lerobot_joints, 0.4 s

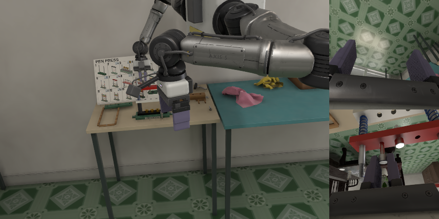R joints 46 99 -103 103 -51 32 -107, 211 -546 997, 12 41 -91, -96 27 0, 14. L joints 69 90 -64 130 93 -93 41, 340 420 1259, 0 0 -100, 0 -100 0, 94. Torso joints 552. Base. Camera 545 1091 1628, -23 -86 -45, -95 30 -8
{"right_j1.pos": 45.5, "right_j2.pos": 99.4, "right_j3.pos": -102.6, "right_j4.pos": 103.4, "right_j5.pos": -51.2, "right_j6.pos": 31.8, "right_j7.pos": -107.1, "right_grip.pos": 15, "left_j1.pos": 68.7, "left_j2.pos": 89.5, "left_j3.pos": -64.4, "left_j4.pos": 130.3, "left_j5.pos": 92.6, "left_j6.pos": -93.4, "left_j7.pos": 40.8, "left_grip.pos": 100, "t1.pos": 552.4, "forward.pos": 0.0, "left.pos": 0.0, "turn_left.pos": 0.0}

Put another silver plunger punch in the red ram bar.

{"right_j1.pos": 45.1, "right_j2.pos": 96.4, "right_j3.pos": -104.8, "right_j4.pos": 100.6, "right_j5.pos": -48.2, "right_j6.pos": 29.6, "right_j7.pos": -110.4, "right_grip.pos": 0, "left_j1.pos": 68.7, "left_j2.pos": 89.5, "left_j3.pos": -64.4, "left_j4.pos": 130.3, "left_j5.pos": 92.6, "left_j6.pos": -93.4, "left_j7.pos": 40.8, "left_grip.pos": 100, "t1.pos": 552.3, "forward.pos": -0.1, "left.pos": 0.0, "turn_left.pos": 0.0}
